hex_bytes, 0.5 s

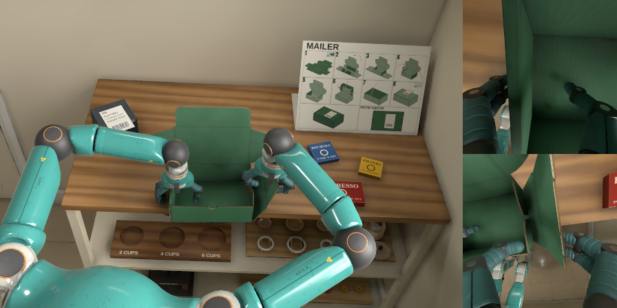R 148 1110 892, -2 98 20, 99 4 -10, 46, tips 0 -32 129, 12 30 131, -12 32 131. L -100 1215 924, 0 99 14, 100 0 2, 78, tips 0 48 145, 12 -47 147, -12 -47 146. Base. Camera 1234, 3 74 67, 100 -4 0

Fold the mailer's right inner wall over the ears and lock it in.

86A4447F67E27516C1A5A8008008008008008008008008008008008008008008005EA800800800800800800800800800800800800
